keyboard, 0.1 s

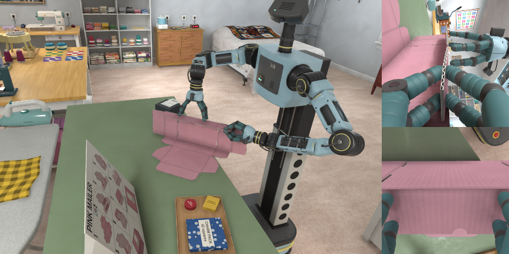R 35 616 1217, -6 99 -13, 93 0 -37, 112, tips 18 -66 131, 19 66 131, -19 66 131, -19 -66 131. L 202 639 1131, -87 1 50, 4 -99 10, 0, tips 19 5 131, 19 -7 131, -19 -7 130, -19 5 130. Base. Camera 1655, 2 49 87, 100 -4 0

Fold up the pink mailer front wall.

R> f4 w1 x1
